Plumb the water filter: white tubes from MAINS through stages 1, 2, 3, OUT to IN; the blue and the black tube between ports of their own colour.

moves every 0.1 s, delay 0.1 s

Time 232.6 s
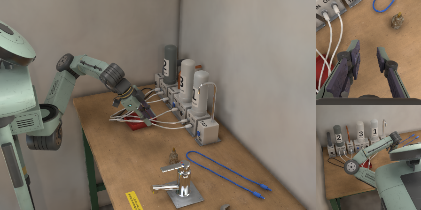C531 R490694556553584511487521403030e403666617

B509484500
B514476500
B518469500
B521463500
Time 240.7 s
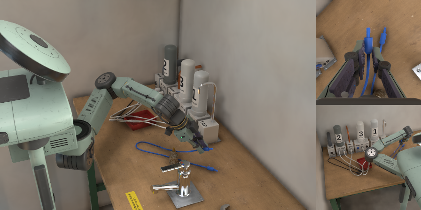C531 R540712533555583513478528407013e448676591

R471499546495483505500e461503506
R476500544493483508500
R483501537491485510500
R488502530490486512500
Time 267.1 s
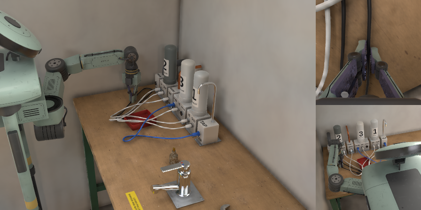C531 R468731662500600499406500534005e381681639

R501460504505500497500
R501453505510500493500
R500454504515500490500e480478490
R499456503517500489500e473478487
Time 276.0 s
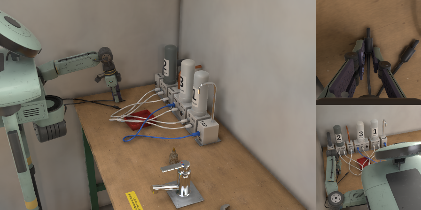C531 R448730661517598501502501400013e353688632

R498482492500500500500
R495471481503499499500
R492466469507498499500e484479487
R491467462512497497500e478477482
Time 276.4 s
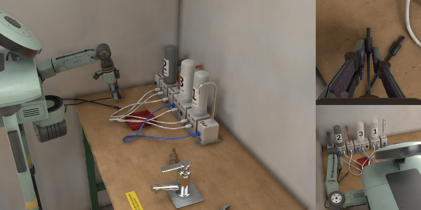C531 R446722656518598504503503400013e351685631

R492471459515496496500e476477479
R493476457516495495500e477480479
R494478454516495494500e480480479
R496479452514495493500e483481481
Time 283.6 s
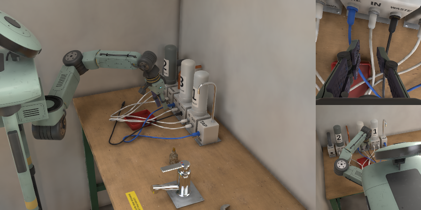C531 R505711615530594517554498416030e403669635

R469499518505487486500
R466501521504486489500e451504498
R461501525502484492500e450503495
R460501526498484497500e459502493
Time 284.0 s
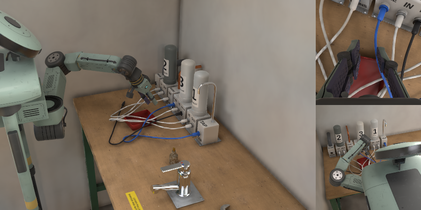C531 R491711622543585530568492427030e382671636

R463501525494484503500
R467502524491485507500
R472502521490487510500
R474503520489488511500
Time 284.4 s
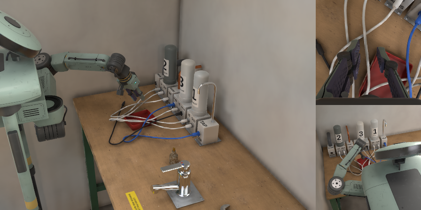C531 R476711633535587534582489444030e368672634

R476504519489488511500e499494498
R476505518489487510500e500495498
R476505518490486510500e501494498
R478508516492486508500
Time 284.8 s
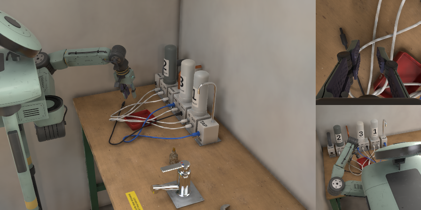C531 R466713641516596524592494461030e367671633

R479511515495486506500
R484513512497489503500
R489513508499493502500
R495509503
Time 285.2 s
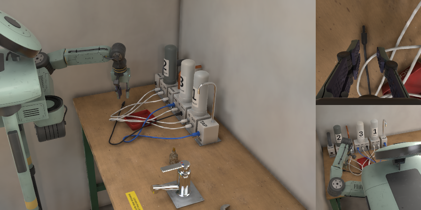C531 R457718647504599517598500480030e365672633

R498504501
R500501500
hold
hold
R500503500
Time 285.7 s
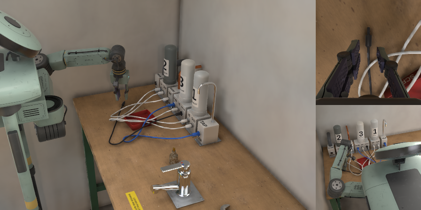C531 R456719648503599517598500481030e365672633

R500509500
R500516501e498505501
R500520501e498508502
R500519500500499499500e498506501
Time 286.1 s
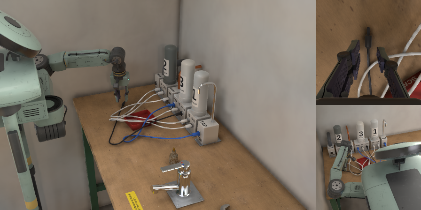C531 R456723648503598517598500481030e364674633

R500516499e498506501
R500511500e499505501
R500507500
R500504500
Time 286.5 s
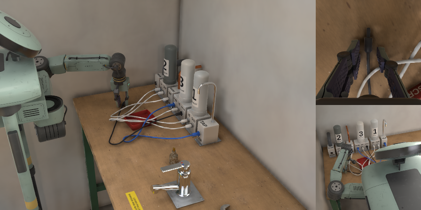C531 R456730648504598517598500482030e364676634

hold
R500502500500500500470
hold
hold
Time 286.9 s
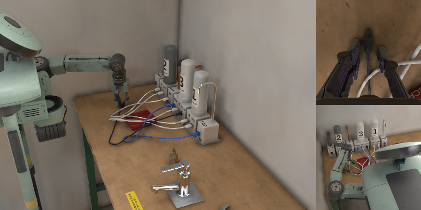C531 R456730648503598517598500482029e364677634

hold
hold
hold
hold
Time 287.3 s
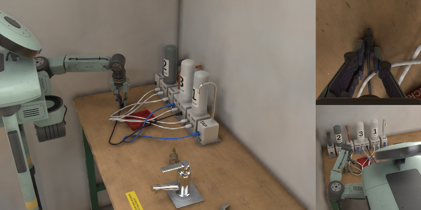C531 R456730648503598517598500482014e364677634

hold
hold
hold
hold
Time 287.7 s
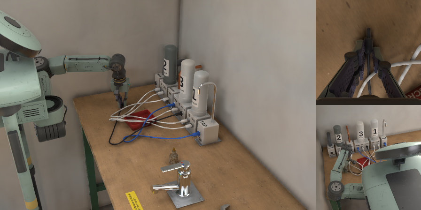C531 R456730648503598517598500482013e364677634

hold
R500492501
R499480503500501500500
R495463509502503498500
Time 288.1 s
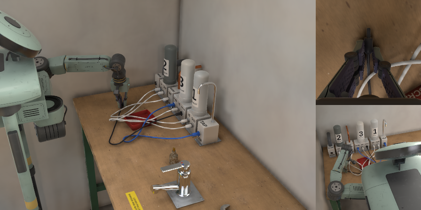C531 R456730648504598517598500482013e364676634

R492452515506505496500e487484490
R490450518510508494500e481484487
R491455518513510493500e478488486
R491459520515511494500
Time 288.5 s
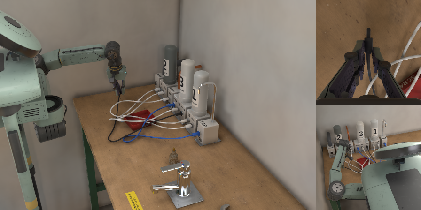C531 R453710654512596526596495473013e356670629

R492463521516511495500
R493464522516511497500
R494465523516511499500e488495491
R498468526514512503500e496492494
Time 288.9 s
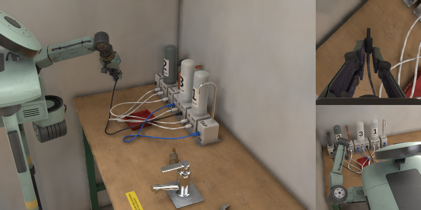C531 R450696661522588542591496459013e351670626

R502472528512515506500e504491498
R509484527509516508500
R515497525506516509500
R522511520501516510500
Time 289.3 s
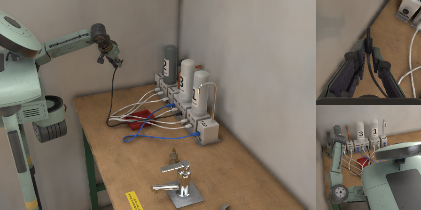C531 R450685672526582551581510442013e352667625

R526521515496516510500
R527528510492515509500
R526530508489513508500e533509515
R526531506487512508500e536509514
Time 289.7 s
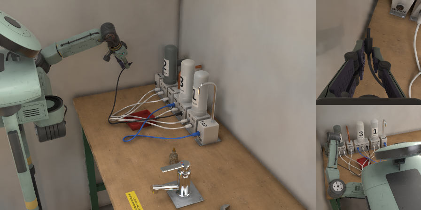C531 R462694679524589539562517423013e367671633

R526531505486512508500e538512513
R527534504486512507500e542516513
R528535504487512506500e543517511
R530535505490511504500
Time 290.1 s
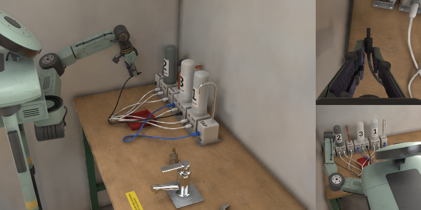C531 R473707681519597516546506412013e384676638

R529531505494509502500
R523523504498506501500
R516514504
R508505503
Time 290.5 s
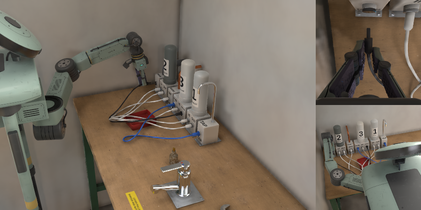C531 R483718683517598506536500407013e394681640

hold
hold
R499500500
R500500500
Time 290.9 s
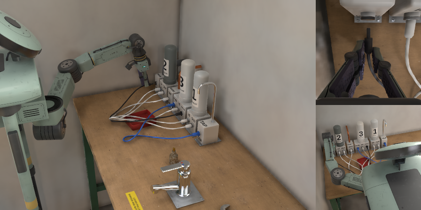C531 R485720684517598507536500407013e396682640

R503500502499500500500
R506500503
R507501503
R508501503
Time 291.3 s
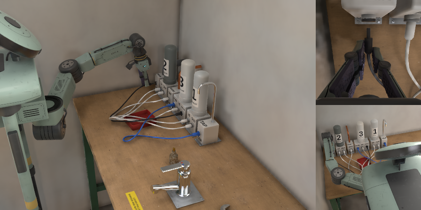C531 R486720684517598506536499407013e398682640

R509500503
R509500504
R509500503501500499500
R511500503501500498500e507498499
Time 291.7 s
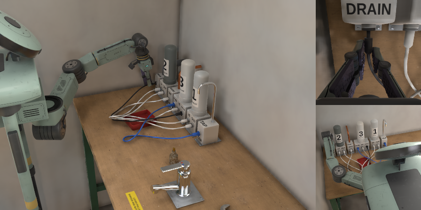C531 R489720686516598506536499407013e403683639

R513501503502500497500e504498499
R512500503502500497500
R516501503502500495500
R519501504
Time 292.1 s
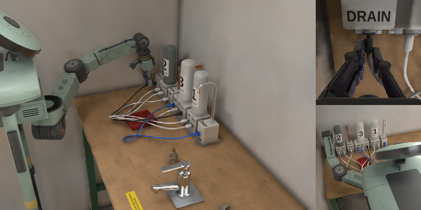C531 R490720686517598506536500407013e404682639

R518501504502501495500
R513500502
R507500501502501497500
R502500500501500499500
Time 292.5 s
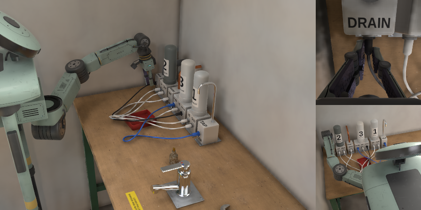C531 R491720687518598506537499407013e405682639

R499500499500500500500
R496500498500500501500
R496500498
R496500498499501501500
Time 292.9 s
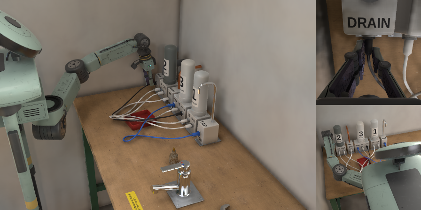C531 R491720687517598507537500407013e404682639

hold
hold
R499499500500500500500
R499499500
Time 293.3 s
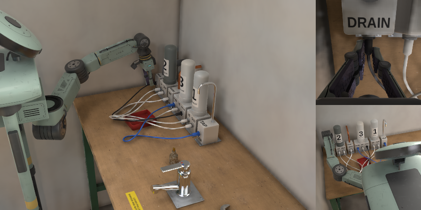C531 R491720687518598507537500407013e404682639

hold
hold
R500500500
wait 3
R500500500500500500517
hold
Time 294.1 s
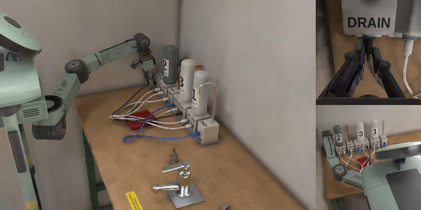C531 R491720687518598507537500407013e405682639

hold
hold
hold
hold
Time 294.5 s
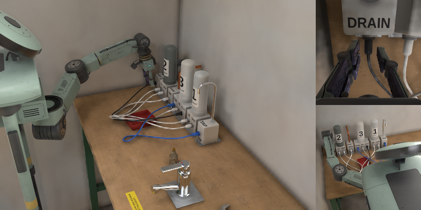C531 R491720687518598507537500407030e405682639

hold
R496494498500500501500
R489486495
R483478491504500499500
R478474487511499496540
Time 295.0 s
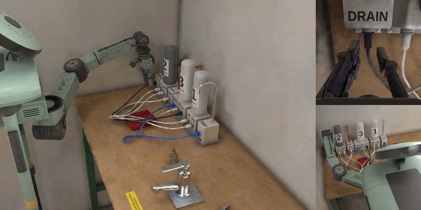C531 R489716685517598507537500407030e403681639

R474474480517499494540e442485497
R471476475518499493540e438486493
R468477471517499494540e441488489
R465476469515499495540e444488485
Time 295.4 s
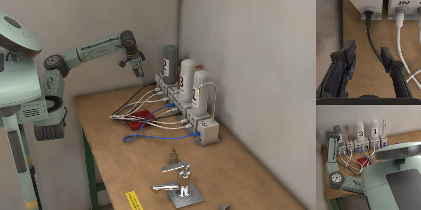C531 R478706677525592530539519410049e382676638

R463476468513499496500e449488482
R465477470511499496500e455489481
R472482477507500497500
R482488486503500499500
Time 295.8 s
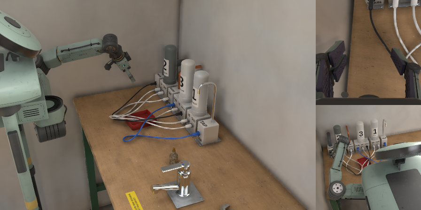C531 R462696663531582548542533416084e357671629

R491494493
hold
hold
hold
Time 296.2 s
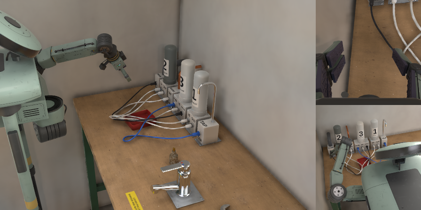C531 R460694662530582548542534416084e355670628

hold
hold
hold
hold
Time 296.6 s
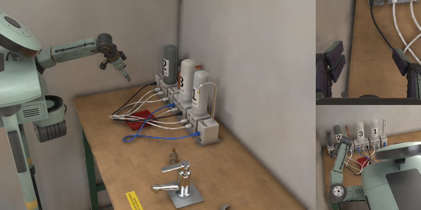C531 R460694662530582548542534416084e355670628

hold
hold
hold
hold
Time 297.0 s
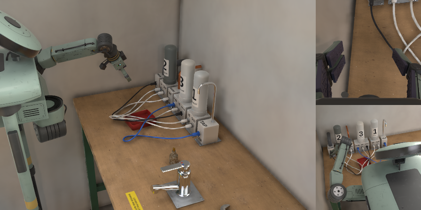C531 R460694662530582548542534416084e355670628

done
